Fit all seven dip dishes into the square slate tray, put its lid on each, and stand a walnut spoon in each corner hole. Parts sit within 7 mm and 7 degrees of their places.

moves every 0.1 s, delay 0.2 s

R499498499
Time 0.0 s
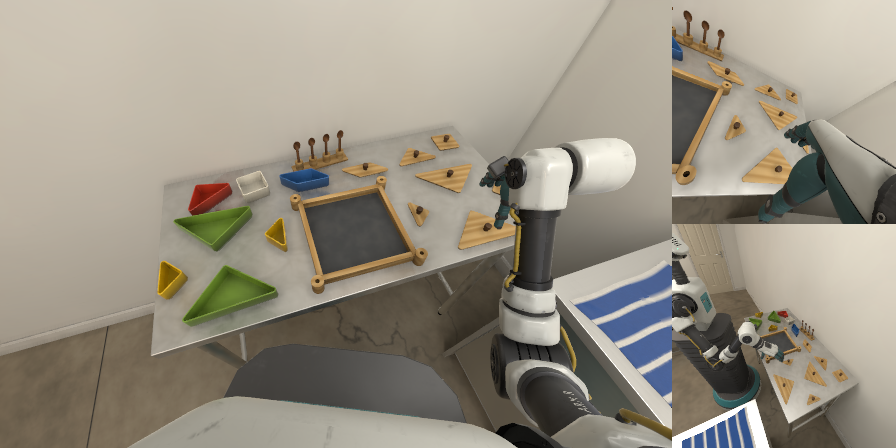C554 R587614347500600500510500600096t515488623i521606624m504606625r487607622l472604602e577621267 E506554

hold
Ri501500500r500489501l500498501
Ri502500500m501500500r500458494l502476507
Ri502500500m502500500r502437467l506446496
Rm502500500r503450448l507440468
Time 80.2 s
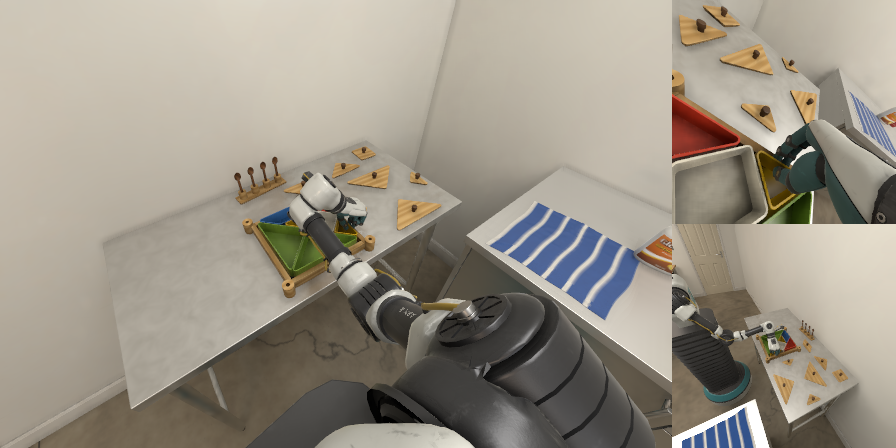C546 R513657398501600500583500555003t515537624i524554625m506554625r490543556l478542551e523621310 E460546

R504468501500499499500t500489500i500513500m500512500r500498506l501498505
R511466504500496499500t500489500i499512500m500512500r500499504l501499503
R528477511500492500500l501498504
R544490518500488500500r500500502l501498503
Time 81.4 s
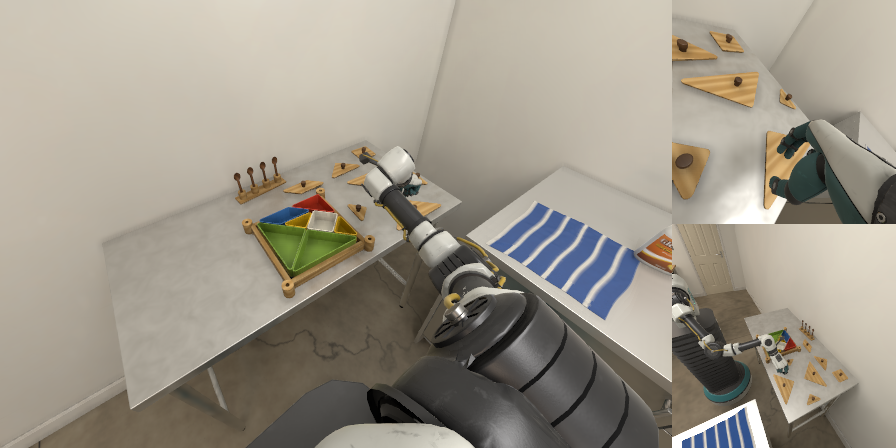C546 R555647418501600499555500584034t515522624i524571625m507571625r490541565l479539559e561609318 E460546

R524516509501493500500
R512515504
R503509500500499500500
hold
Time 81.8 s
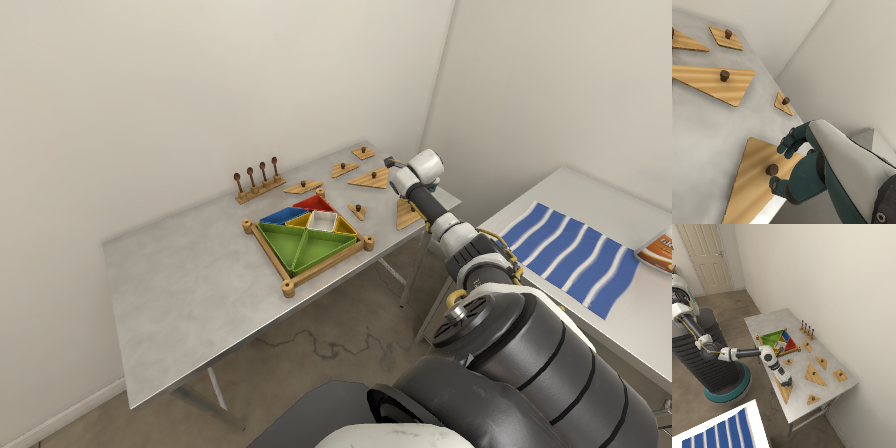C546 R569653424500600500543500590034t515522624i524571625m507571625r490540566l478539559e567603320 E460546

R499498499
hold
hold
hold
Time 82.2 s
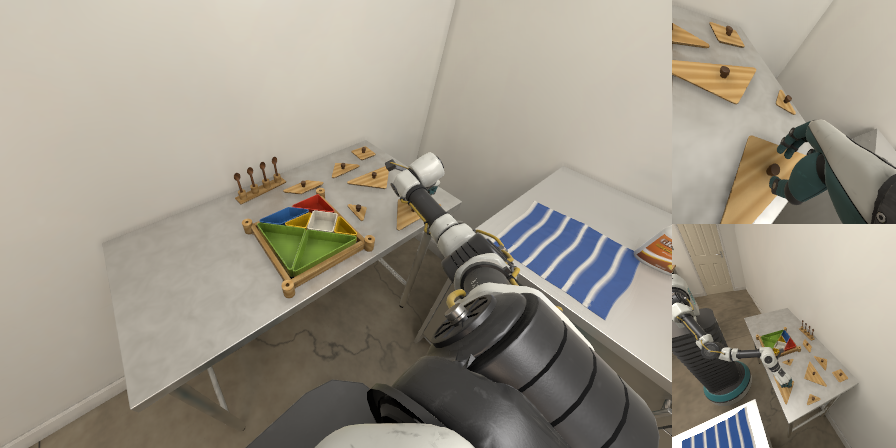C546 R570655424500600500543500590034t515522624i524571625m507571625r490540566l478539559e566603320 E460546

hold
hold
R499498498
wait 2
R499506498t500505500i500495500m500495500
R499514498
R499517498t500505500i500495500m500495500
R499513498t500504500i500495500m500495500
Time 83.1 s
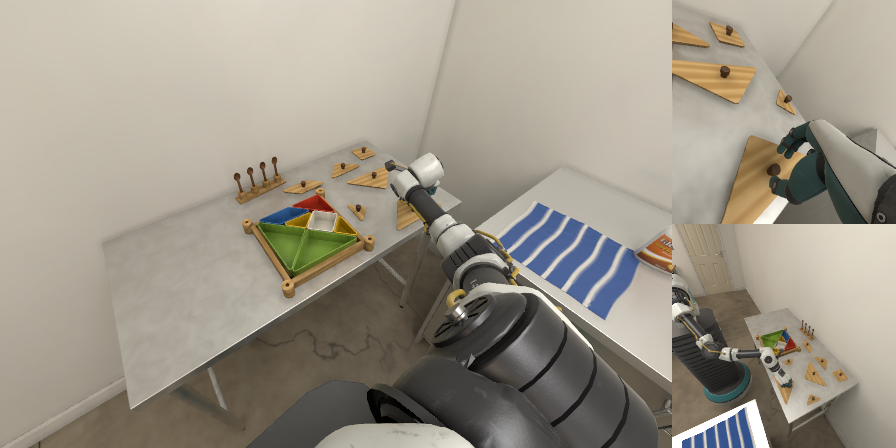C546 R569656424500600500543500590032t515523624i524570625m507570625r490540566l478539559e565604320 E460546

R499507498t500504500i500495500m500495500
Rt500504500i500495500m500495500
Rt500504500i500495500m500495500
Rt500504500i500495500m500494500
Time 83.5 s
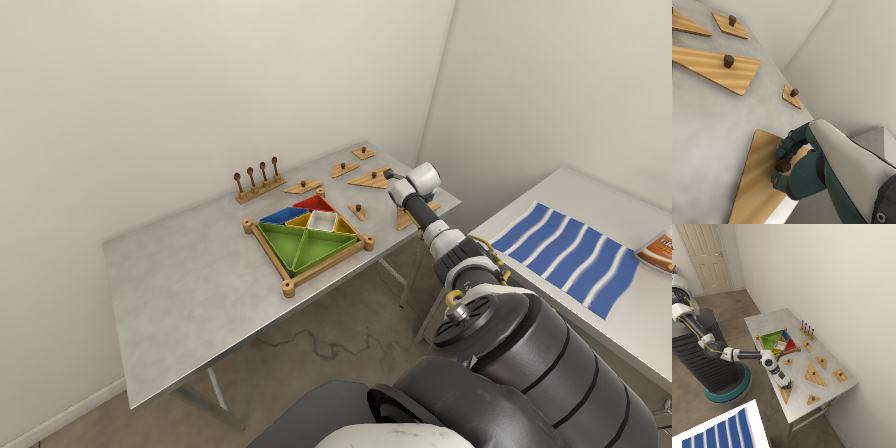C546 R569662424500600500543500590019t515529624i524563625m507563625r490540566l478539559e562606320 E460546

Rt499500500i500495500m500500499
Ri500495500
Rt500500499i500494500
Rt500502500i500497500m500499500
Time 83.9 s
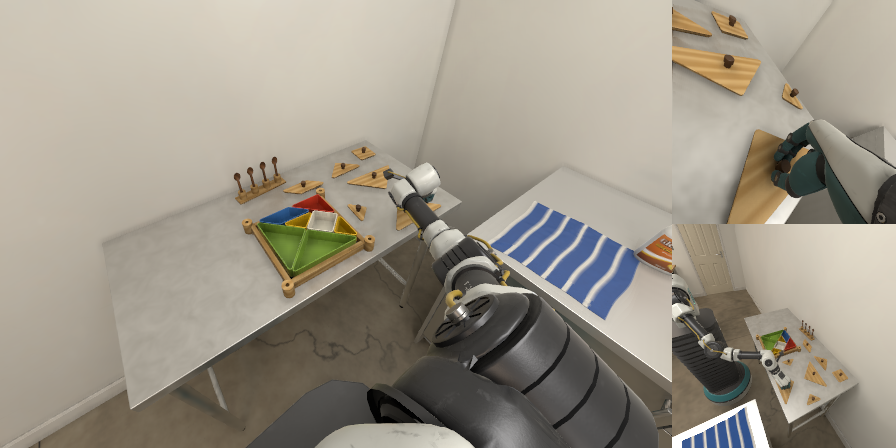C546 R569662424500600500543500590013t515531625i524557626m507560626r490540566l478539559e562606320 E460546

Rt501508498i499498499m499496499r500500499
R500497498t501514496i499497498m499494498r500500497l501500497
R499489498t501512497i499497498
R499480499i499496498m500494498r500500497
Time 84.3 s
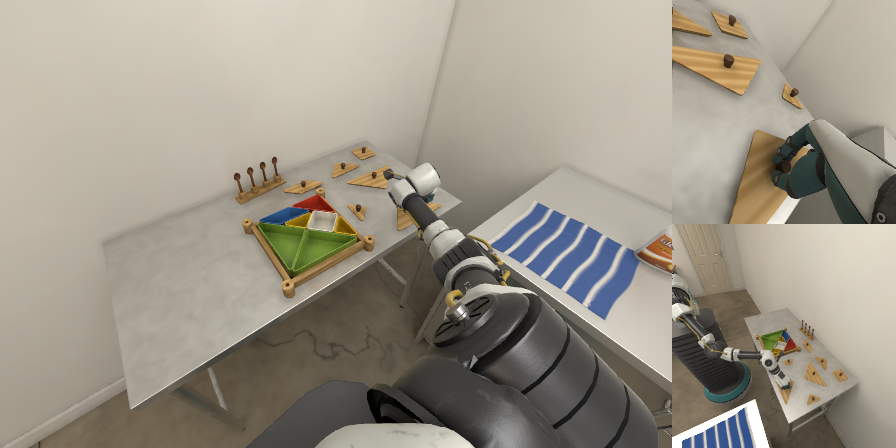C546 R569662424500600500543500590011t515531625i524553626m506561625r490540566l478539559e562606320 E460546

R500473499t500508498r500500497l501500498
R500472498500499500500t500509497m500493497r500500497l500500498
R500474498t500511497m500492497r500500497l500500498
R499479499t500512496i499496498r500500497l500500498
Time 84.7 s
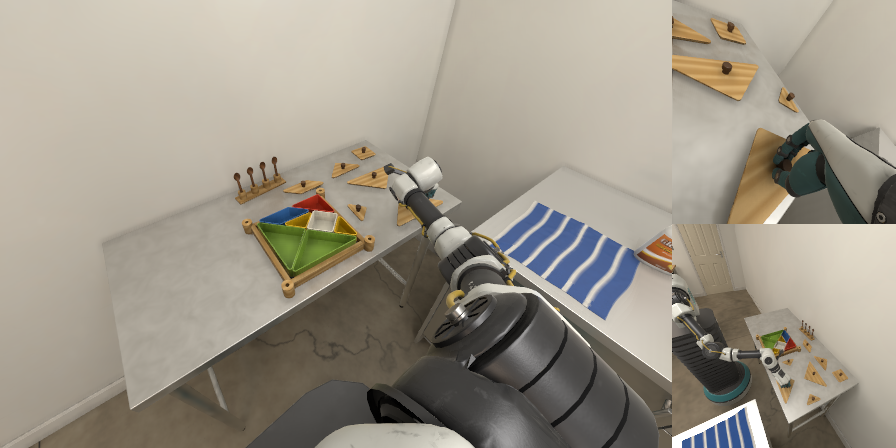C546 R569656424500600500543500590008t516534624i523552625m506561625r490540562l479539556e566604320 E460546

R499487499t500513496m500491496l500501498
Rr500501498l500501498
Ri499496499
Rl500501499
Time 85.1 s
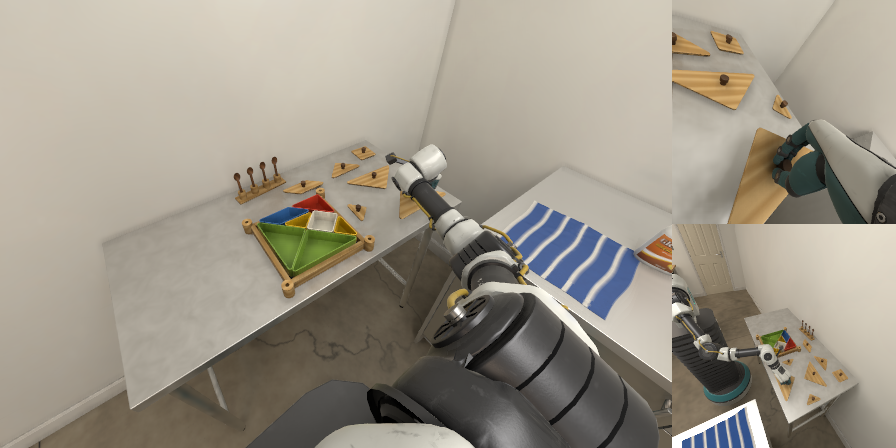C546 R569648424500600500542500591007t515534624i523552624m506560625r491540558l479540553e569601320 E460546

Rr499501499l500501499
R495496495
R487493491
R476490485t500513496r500502499
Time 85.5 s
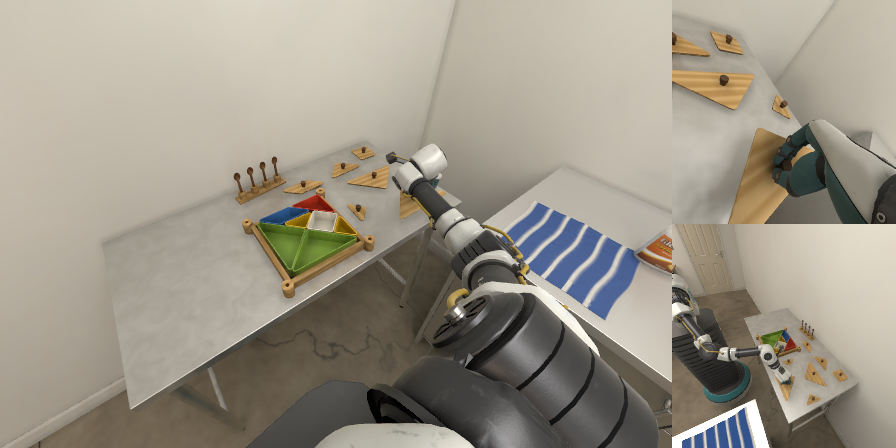C546 R569648424500600500542500591007t515534624i523551624m507560625r490541557l478541552e569601320 E460546

R465489478499500499500
R456490473
R451491470
R448493469498500500500
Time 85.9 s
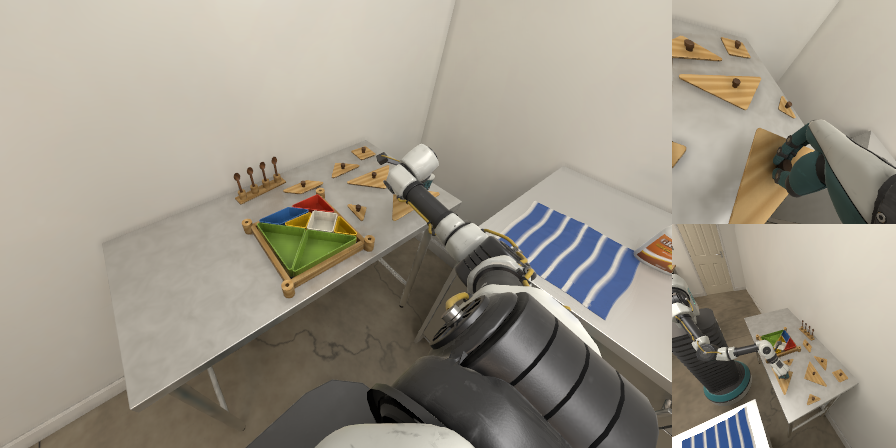C546 R560646418500600500542500591007t515534624i523551624m507560625r490543556l478541551e571603317 E460546

R447494468
R446495469498501500500
R446497469t499513496i500498499m499491496l500501500
R446497469498500499500
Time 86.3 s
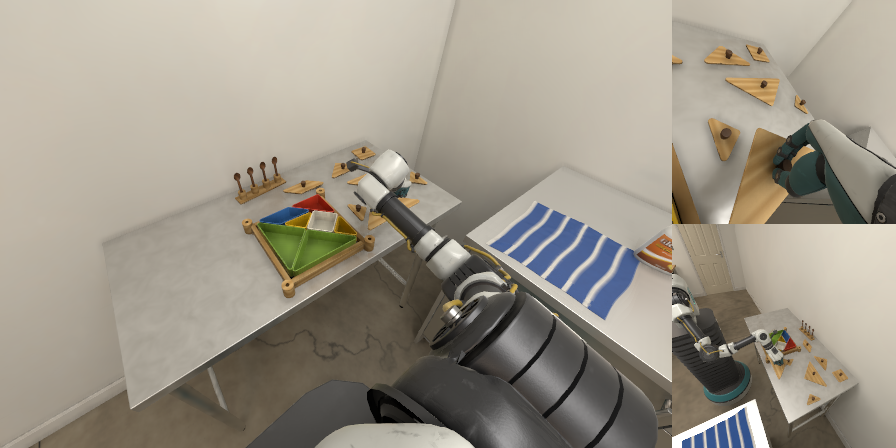C546 R539643406501600498542501591007t515534624i523551624m507560625r490543556l478541551e565612313 E460546

R447498469
R448500469
R448502469499500500500
R451502470498500500500
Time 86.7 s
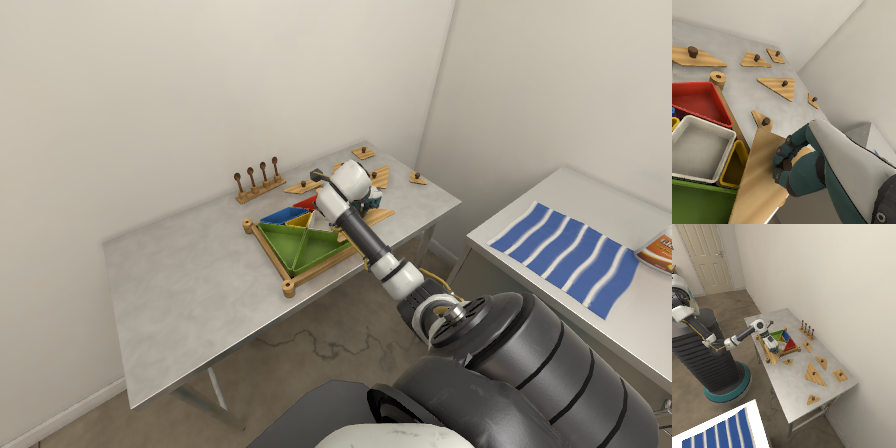C546 R517643393502600496543503590007t515535624i524551624m506560625r490543556l478542551e544623307 E460546

R455503472
R465503478
R476504485499500500500
R487502491
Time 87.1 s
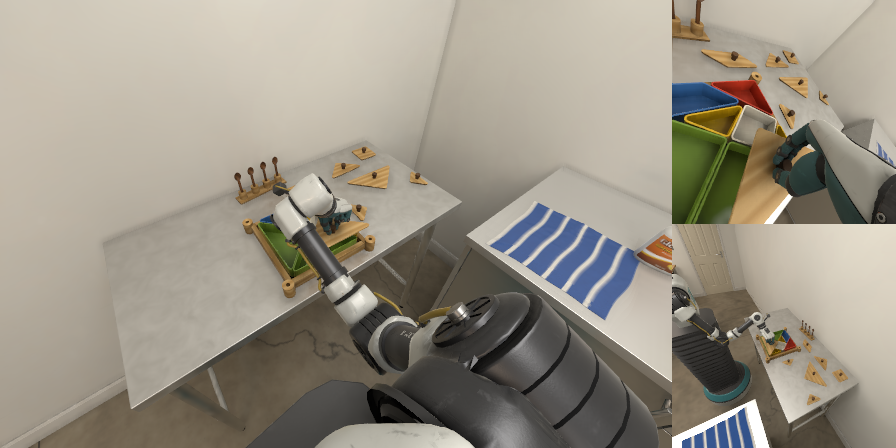C546 R497644381502600495543504590007t515535624i524551624m506560625r490543556l478542551e522628298 E460546

R495500496
hold
hold
R500502498502499501500
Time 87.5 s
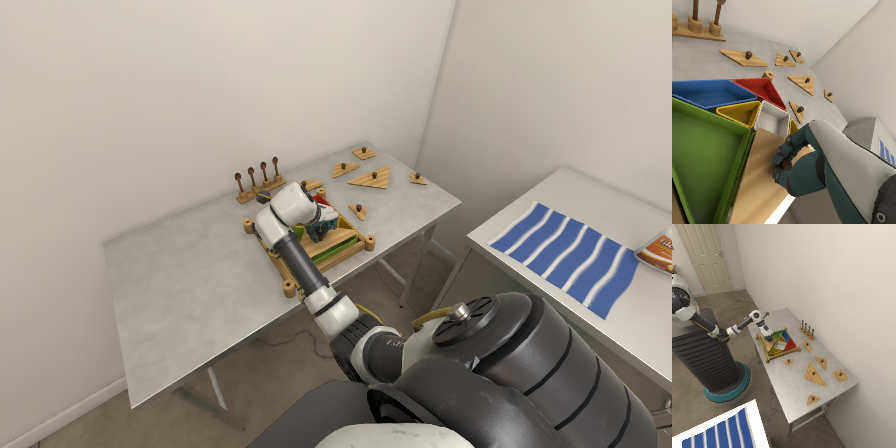C546 R490646377502600494543505590007t515535624i524551624m506560625r490543556l478542551e515628294 E460546

R500506497504499502500
R500507497
R500506498
R500506499
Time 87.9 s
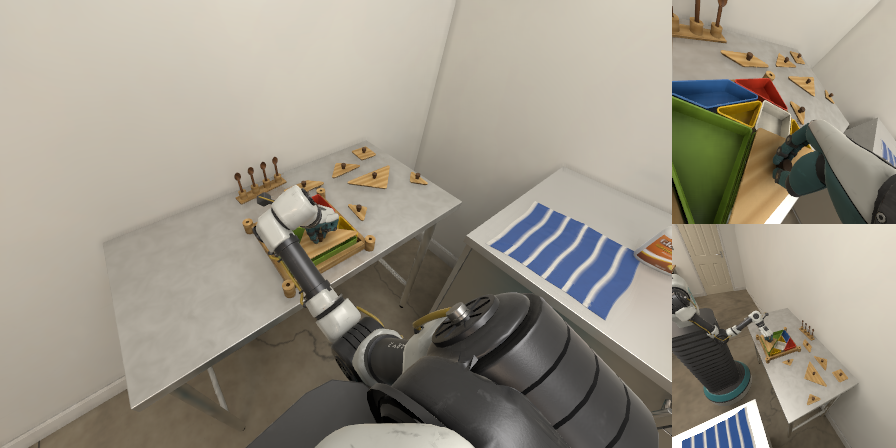C546 R490647377501600496542503591007t515535624i524551624m506560625r490543556l478542551e516629292 E460546

R500506499
R500503499
hold
Rt498513496i499499500
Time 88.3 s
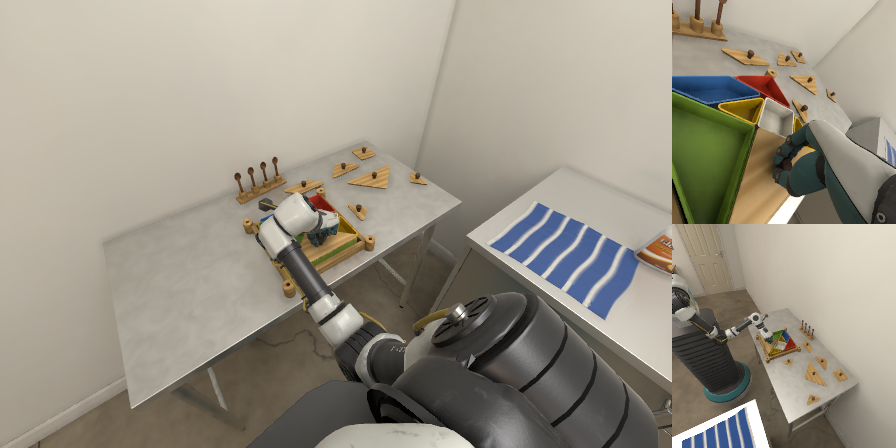C546 R490651377501600497542503591007t515535624i524551624m506560625r490543556l478542551e517630290 E460546

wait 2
R500498499t499506498i500499500m500495498
R500497499t501500500i501500500m500499500
Rt500498500i500502500m500502500
Rt500496500i500505500m500504500
Rt500491500i499510500m500510500r500499502l500499501
R499496499t500491500i500516500m500510500r500497503l501498505
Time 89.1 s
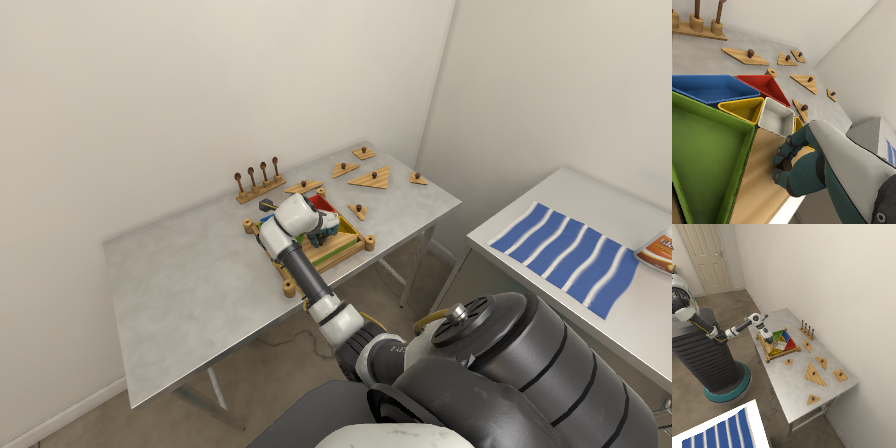C546 R491651377500600497542503591009t515533624i524552625m506561625r490543556l478542551e517630290 E460546

R500488499t500495500i500512500m500503500r500498506l500499503
R501478500t500497500i501508501m500501500r500499504l501498505
R505472507501499500500t500498500i500504501l501499504
R512472517501498500500m500501500r500500502
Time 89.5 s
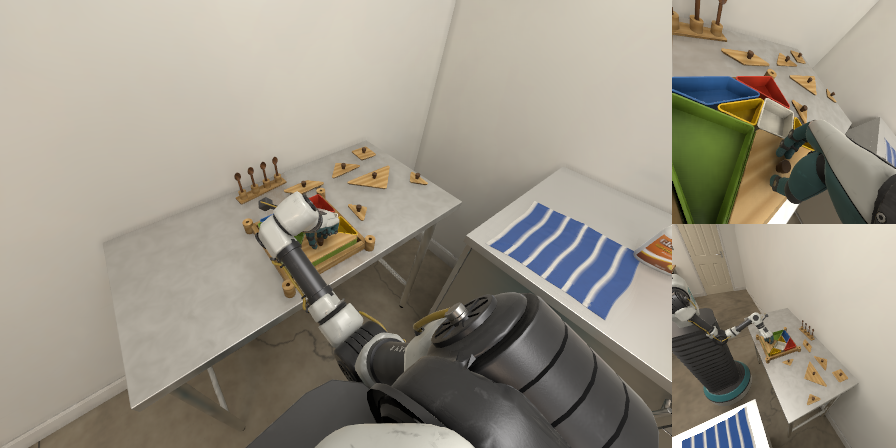C546 R490649377500600497542503591030t515524624i523567625m506571625r490540560l478540555e517630291 E460546

R523484532500496500500i500501500r500500502
R530498544501495500500r500500502l500500502
R535509550501495500500r500500502
R534511550501494500500r500500502
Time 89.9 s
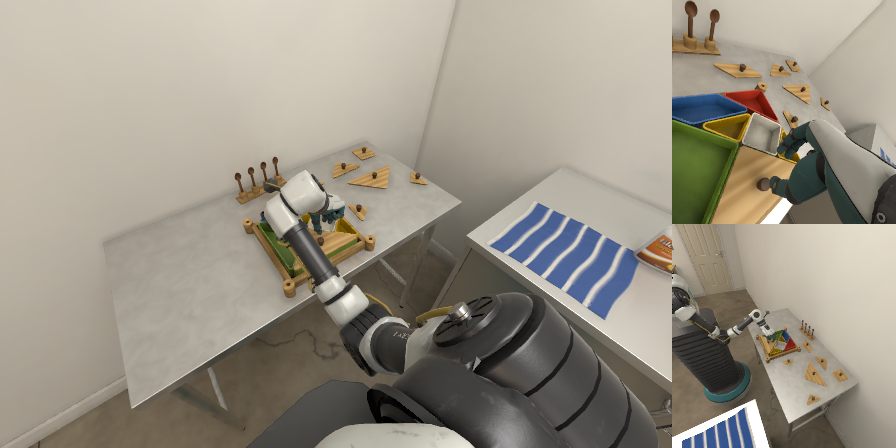C546 R496640385500600498539502592034t515523624i523571626m506571625r490540563l479539558e522627301 E460546

R534512549501494500500r500500502
R533513548502494501500
R530515543502495501500
R526517536502496500500
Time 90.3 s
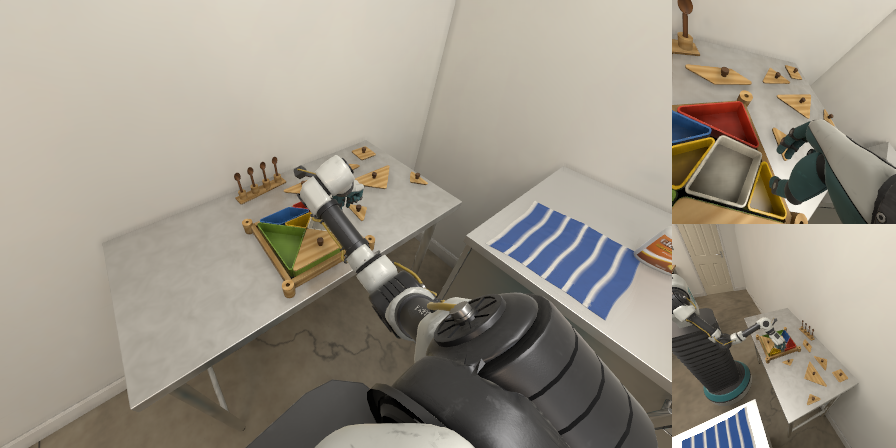C546 R510645406501600498531502595034t515522624i524571626m506571625r490540565l479539560e534619313 E460546

R517516524502497500500
R509514514
R503508505
hold
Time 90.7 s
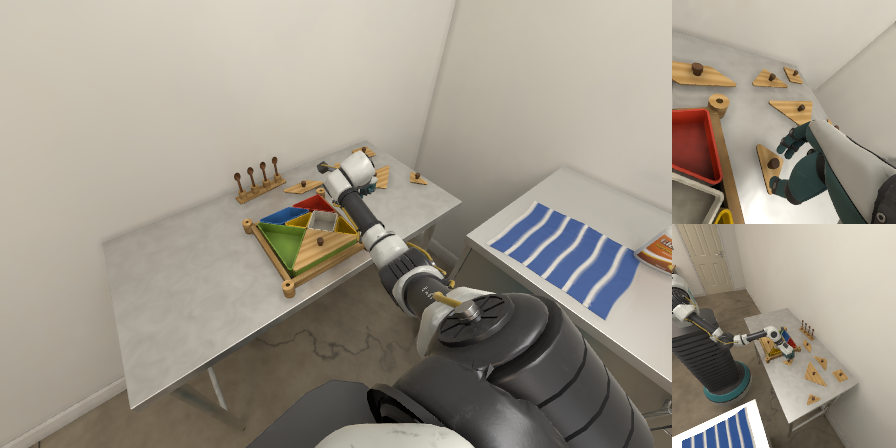C546 R520652421500600499526501597034t515522624i524571626m506571625r490540566l479539560e537613320 E460546

hold
R500498498
hold
hold
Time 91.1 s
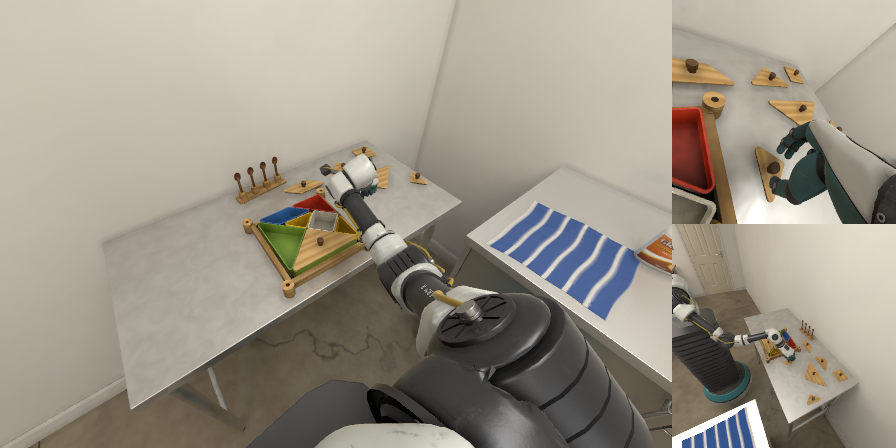C546 R521654423500600500525500597034t515522624i524571626m506571625r490540566l479539560e537612321 E460546

R500506499t500505500i500494500m500495500
R500514500
R500517500t500505500i500494500m500495500
R500514500500499500500t500505500i500494500m500495500
R500507499t500504500i500494500m500495500
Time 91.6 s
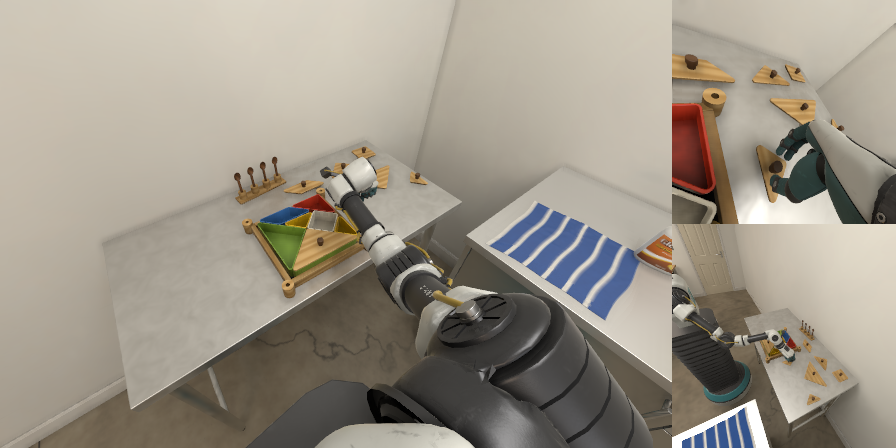C546 R522658423500600500525500597026t515526624i524567626m506567625r490540566l479539560e536612321 E460546

R500501499t500504500i500494500m500495500
Rt500504500i500493500m500495500
Rt500505500i500493500m500494500
Rt500500499i500493499m500499499
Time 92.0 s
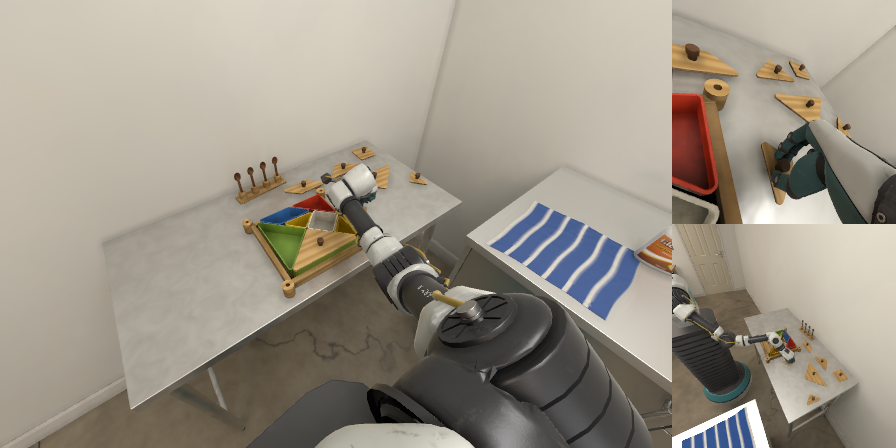C546 R522662424500600500524500597015t515531624i524560626m506562626r490540566l479539560e535612321 E460546

Rt500505498i499497498m500497498
Rt501511497i499497498m500495497r500500498l500500498
Rt501513497r500500497l501500497
Ri499497499r500500497
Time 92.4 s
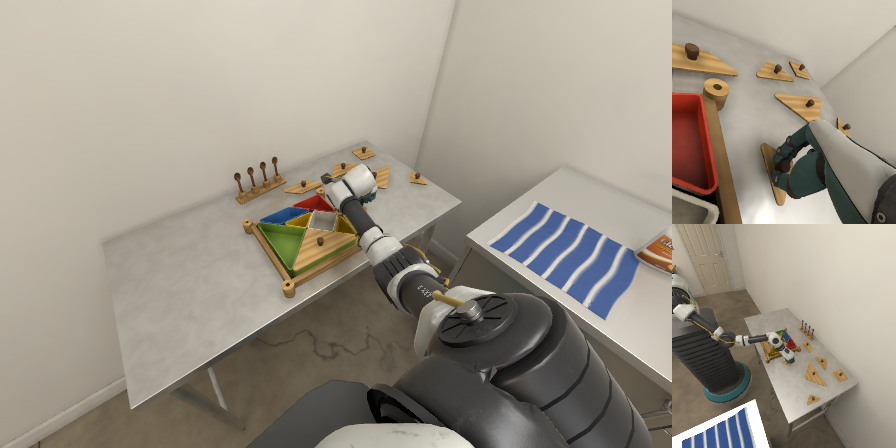C546 R522662424500600500524500597011t515531624i524553626m506560625r490540566l479539560e535612321 E460546

R500496498m500494498r500500497l501501497
R500489498r500500497
R500480498t500510497r500500497l500500498
R500474499r500500497l500500498
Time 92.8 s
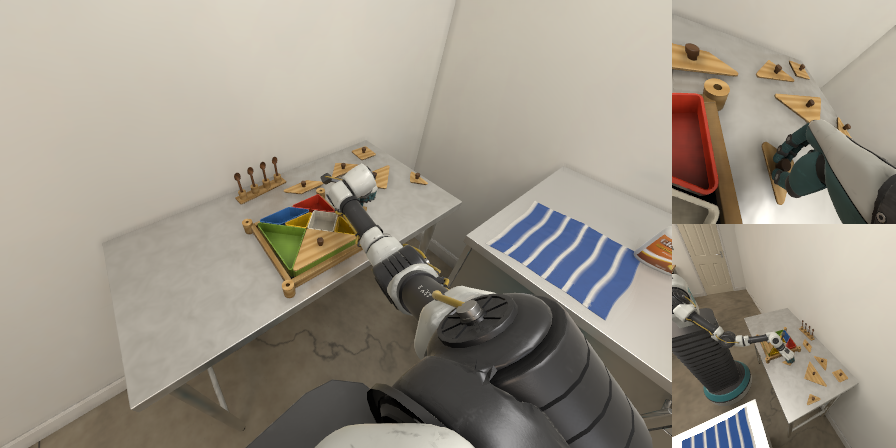C546 R522662424500600500524500597009t515533624i524555625m506560625r490540563l479540557e535612321 E460546

R500472498
R500474498r500501497l500501498
R500479499
R500487499
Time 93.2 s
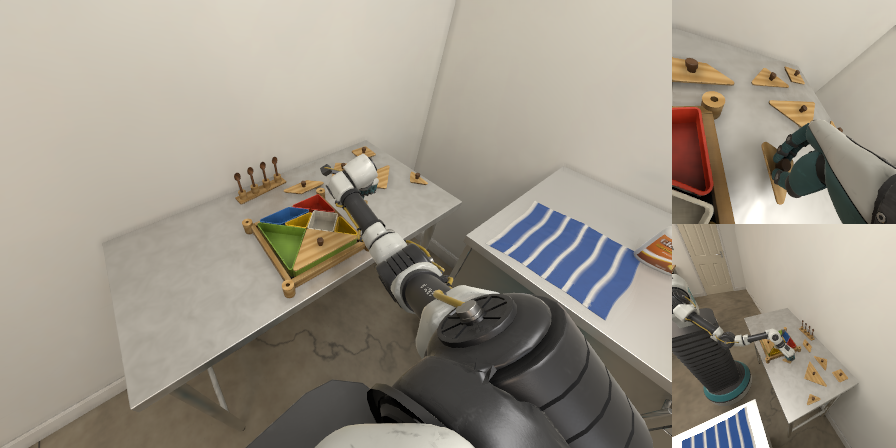C546 R522653424500600500524500597009t515533624i524555625m506560626r490540559l479540554e537612322 E460546

Rr499501499l500501498
hold
hold
Rr500501499 B500498501
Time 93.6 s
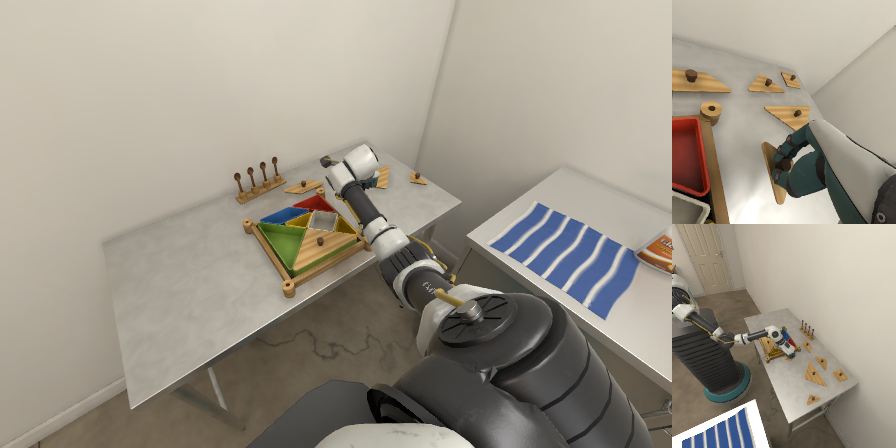C546 R522648424500600500524500597009t515533624i524554625m506560626r490542557l478542552e538611322 E460546

B501494504
B501487509
B502480514
B503474519
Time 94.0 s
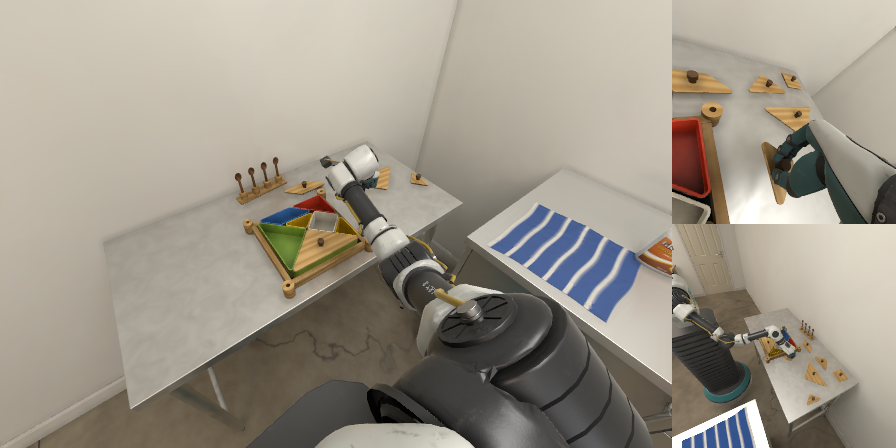C546 R522648424500600500524500597009t515533624i524554625m506560626r490542556l478542551e538611323 E460546

B504468523
B505463526
B505458529
B506454532
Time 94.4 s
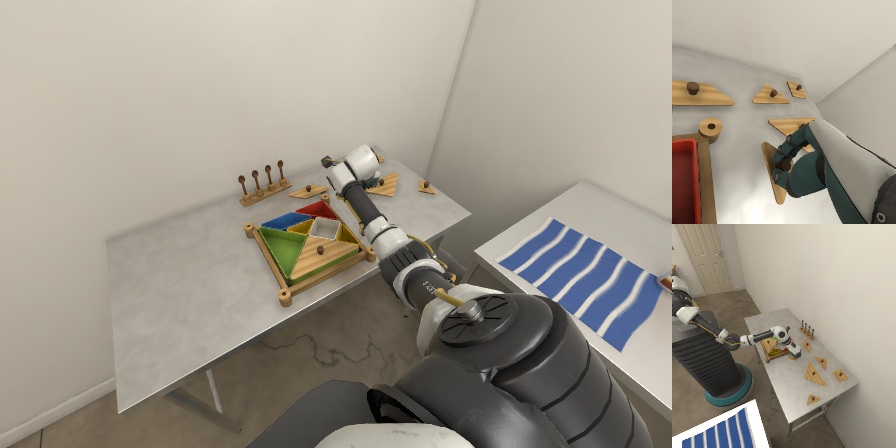C546 R522648424500600500524500597009t515533624i524554625m506560626r490542556l478542551e538610321 E460546

B506451535
B507450536
B507448537
B507447538
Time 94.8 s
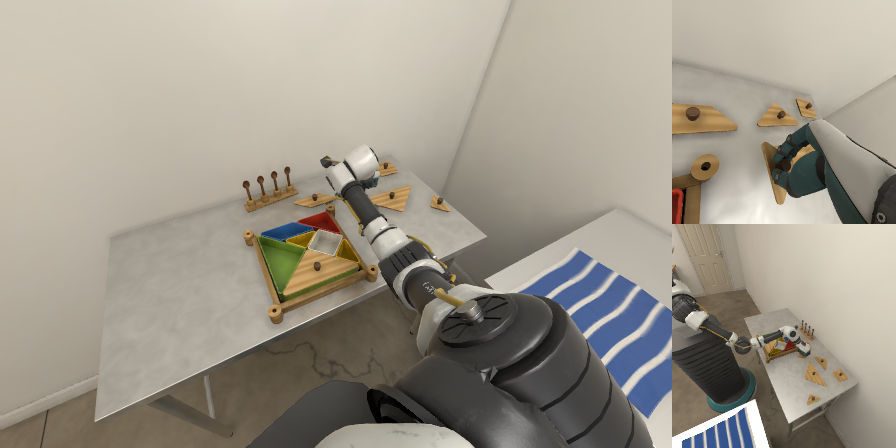C546 R522648424500600500524500597009t515533624i524554625m506560626r490542556l478542551e537611320 E460546

B507447538
B507448537
B506451535
B506454533
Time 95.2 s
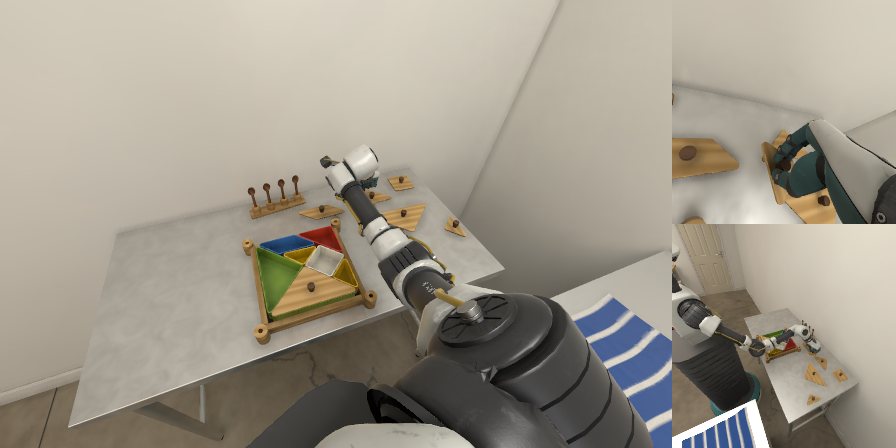C546 R522648424500600500524500597009t515533624i524554625m506560626r490542556l478542551e537611320 E460546

B505458530
B505463526
B504468523
B503473519
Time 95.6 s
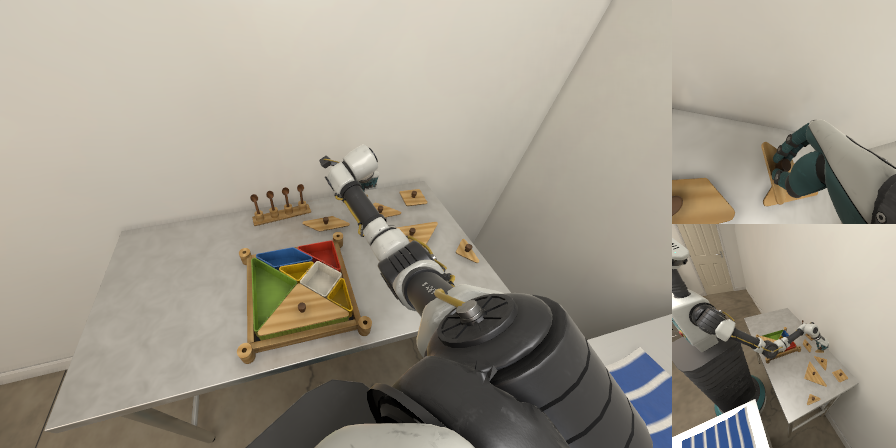C547 R521648423500600500524500597009t515533624i524554625m506560626r490542556l478542551e536611320 E460546

B502479515
B502486510
B501492505
hold
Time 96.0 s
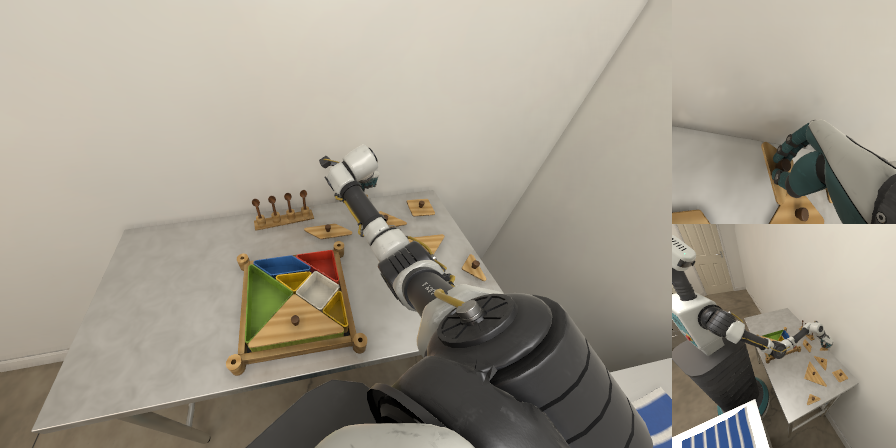C547 R521649423500600500524500597009t515533624i524554625m506560626r490542556l478542551e537611321 E460546

hold
hold
hold
hold
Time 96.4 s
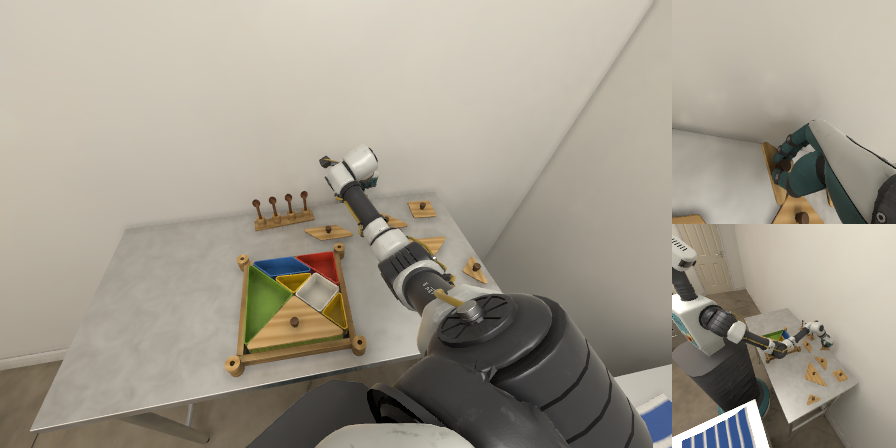C546 R521648423500600500524500597009t515533624i524554625m506560626r490542556l478542551e538611322 E460546

R496496493500495500500
R489493486500488500500
R482492476500480500500
R477491469500474500500
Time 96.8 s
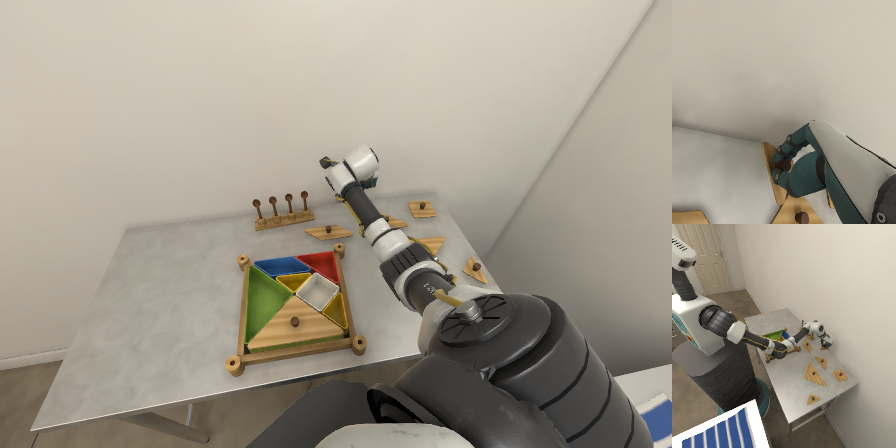C546 R520648422500600500520500598009t515533624i524554625m506560626r490542556l478542551e538611322 E460546

R474491462500468500500i499497499m499493497r500501500
R472492459500465500500t501512496m499492496
R474493456500463501500t501513496i499496499m499491496
R476493455500462501500t501514495i499495498
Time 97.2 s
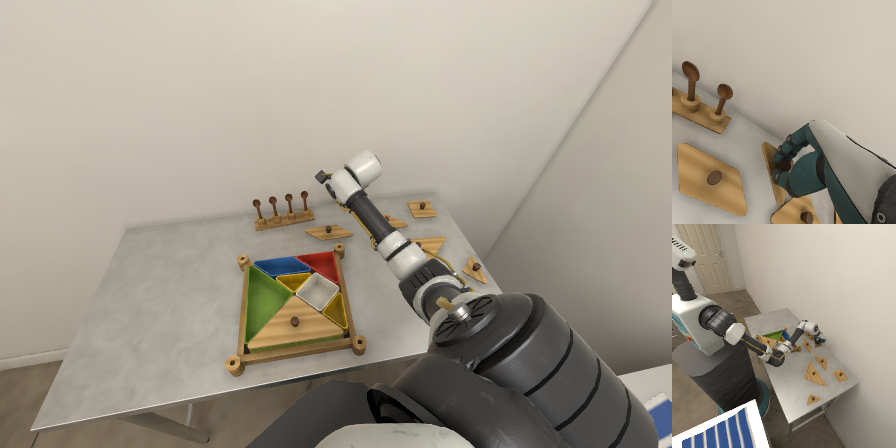C546 R511645409501600500480500598009t515533624i524555625m506560626r490543556l478542551e548616316 E460546

R479494455499462500500
R481496454499461500500
R485497454499462501500t500513496
R488497453499462501500
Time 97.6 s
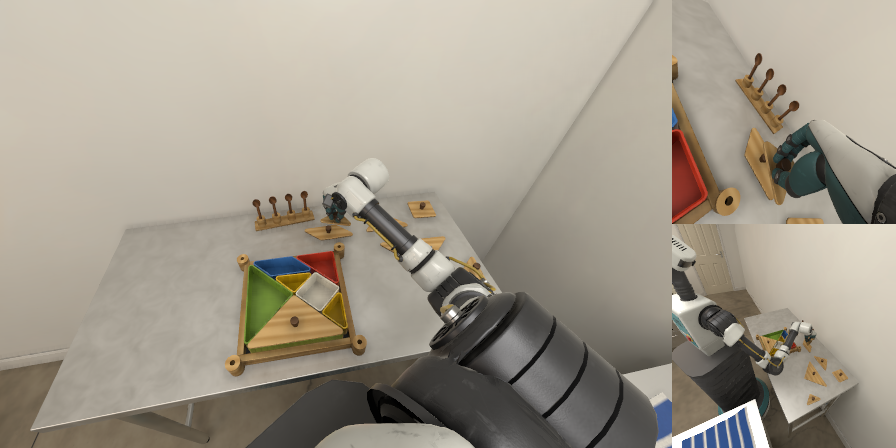C546 R501643391501600501432500574008t516534624i524554625m505559625r490543556l478542551e561616311 E460546

R490497453500462500500
R493498453500462500500
R495499452499463500500
R498499452499462500500
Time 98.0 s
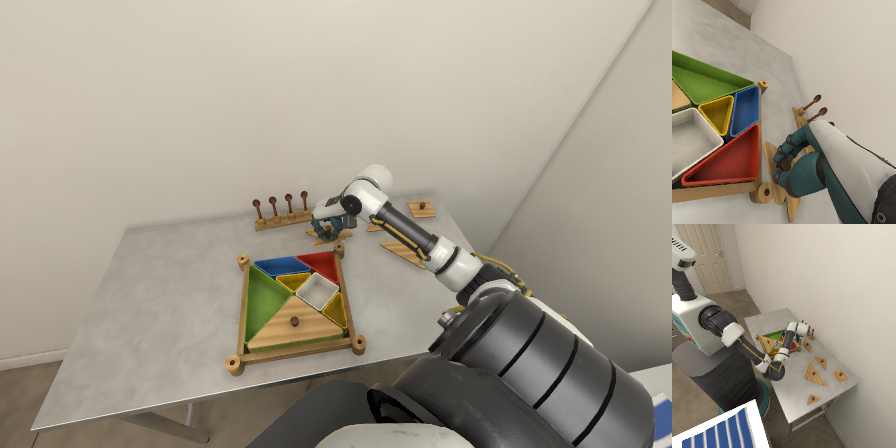C546 R497642372500600502404500527008t516534624i524554625m505559625r490543556l478542551e572610309 E460546

R501500451499462500500
R504501451499462500500
R507502450499462500500
R509503451499463500500t499513496i499496499
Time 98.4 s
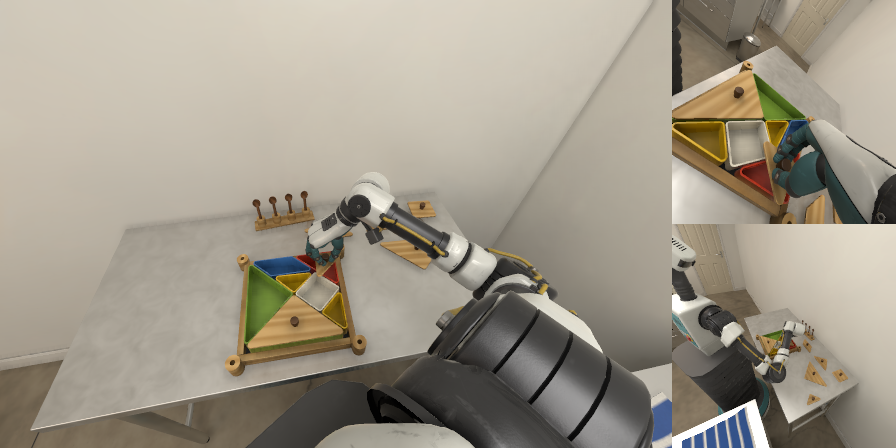C546 R497643352500600501404500473008t516534624i524554625m505559625r490543556l478542551e578606309 E460546

R510504456499468500500
R509504463500473500500
R507503474500480499500
R505502482499487499500
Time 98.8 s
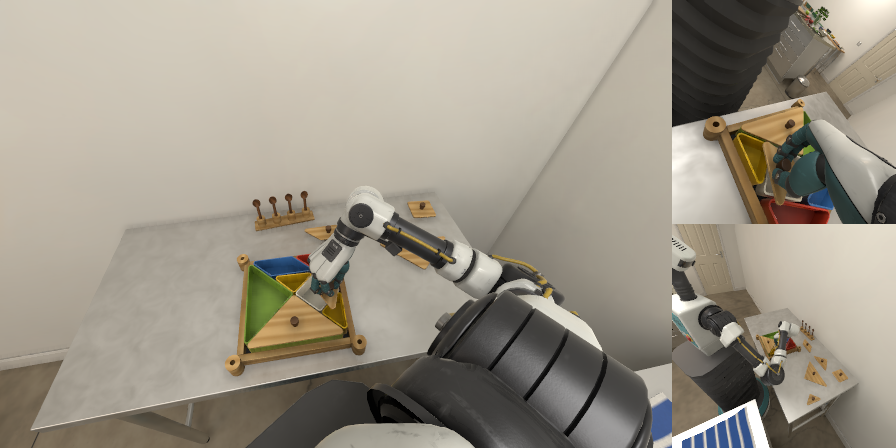C546 R501645333499600501428500431008t515534624i524554625m505559625r490543556l478542551e580607307 E460546

R502501491499494499500
Rt499511497i500498499m500493497
R499499500t498509497i500499499
R499498500500500500500
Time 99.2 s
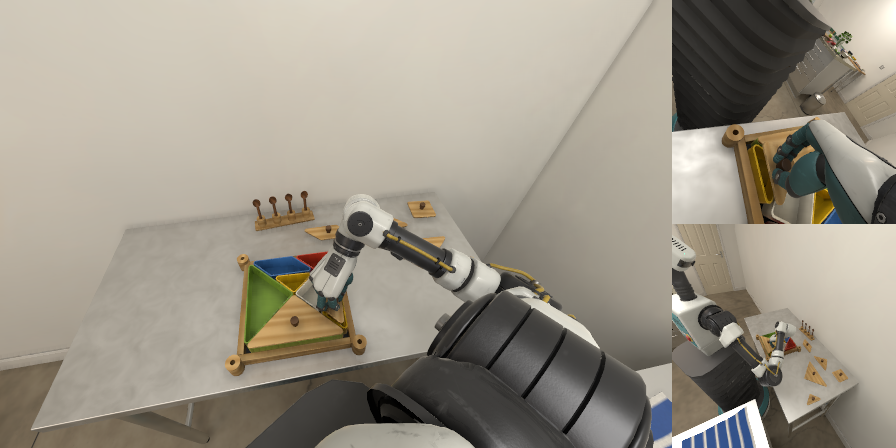C546 R503646326500600501440501420008t515534624i524554625m505559625r490543556l478542551e579609304 E460546

hold
hold
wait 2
R498500500
hold
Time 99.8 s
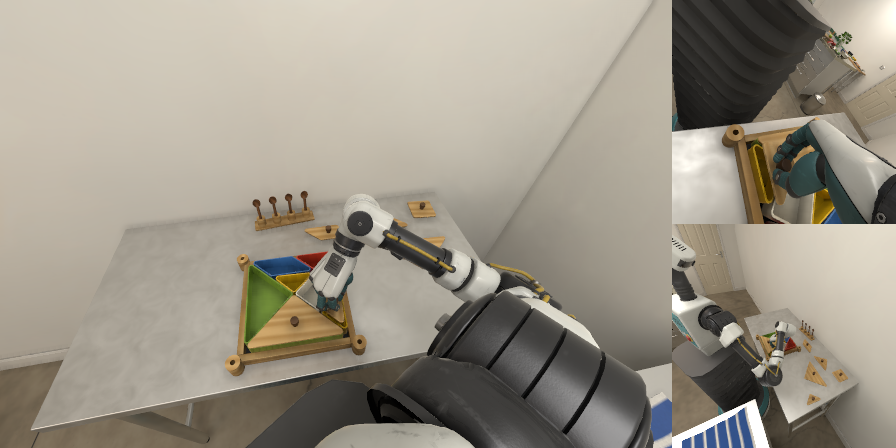C546 R503646327500600501440500420009t515533624i524554625m505559625r490543556l478542551e579609304 E460546

hold
R499499500
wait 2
R502501498501498499500
R505504496501496499500
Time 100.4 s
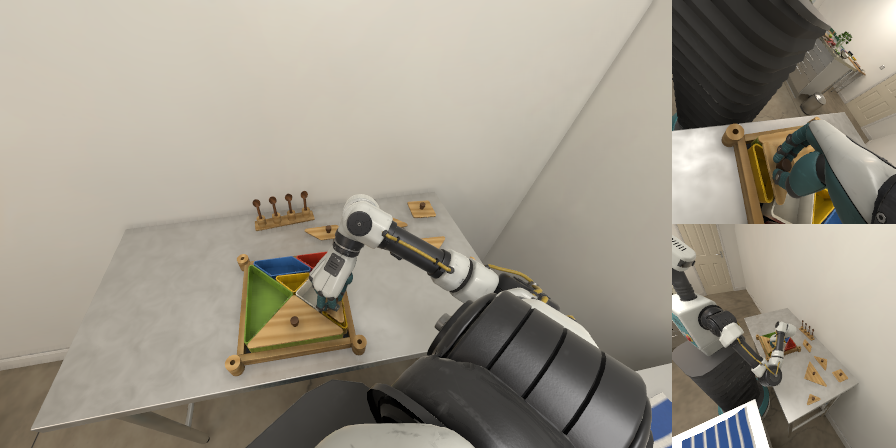C546 R503646327500600501440500420009t515533624i524554625m505559625r490543556l478542551e579610304 E460546

R504505496501497499500
R501505498
R499505499
R499505499
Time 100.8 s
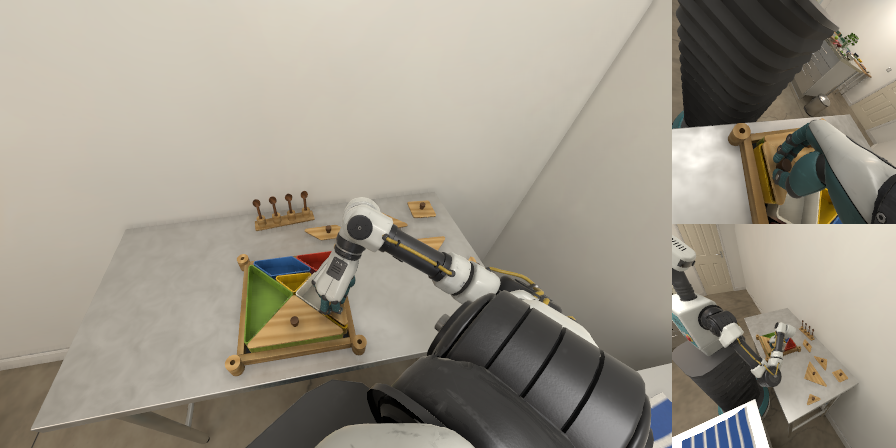C546 R504648326501600502443502418009t515533624i524554625m505559625r490543556l478542551e579610303 E460546

R499504499
R499504500
R499502500
hold
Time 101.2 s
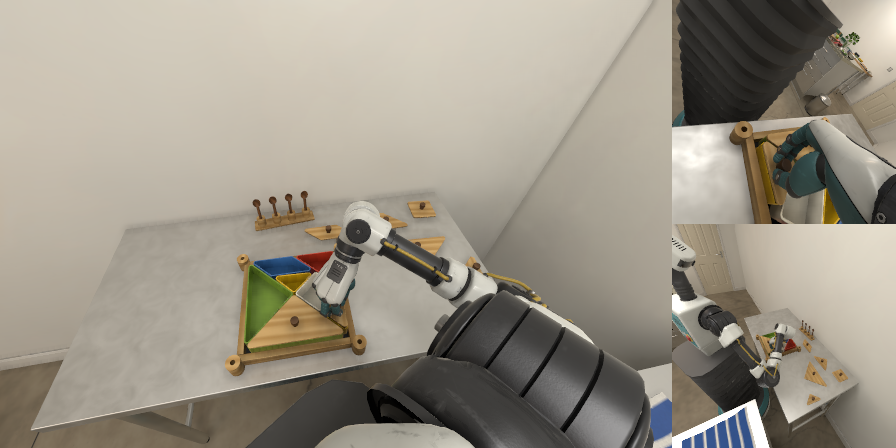C546 R504650326501600502443502418009t515533624i524554625m505559625r490543556l478542551e578612301 E460546

hold
Rt500505499i500499500m500497499
R499498499t500499500i500499500m500499500
Rt500498500i500502500m500502500
Rt500496500i500505500m500504500
Rt500492500i501512501m500509500r500499502l500499501
